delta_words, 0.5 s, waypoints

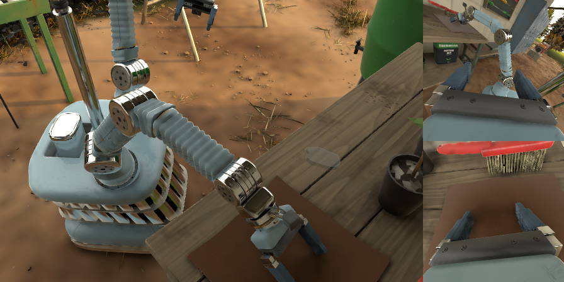R 187 700 308, 62 61 -49, -62 0 -78, 94. L -58 567 1043, -19 18 -97, -96 -25 14, 94. Camera 1522, 0 73 68, 100 0 0

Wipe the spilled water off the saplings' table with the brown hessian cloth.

R down 5 away 1 tipaway 0 close 6 L right 0
